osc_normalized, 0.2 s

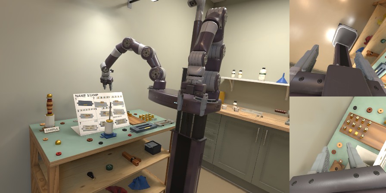R 173 -664 1147, -42 -41 -81, -62 78 -8, 45. L 275 231 1193, -1 0 -100, 20 -98 0, 94. Base. Camera 915 606 1363, -68 -72 -18, -74 67 10

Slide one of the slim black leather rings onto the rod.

[-0.275, 0.002, -0.102, 0.117, 0.040, -0.103, 0.05, 0.000, 0.000, 0.000, 0.000, 0.000, 0.000, -1.00, 0.000, 0.000, 0.000]
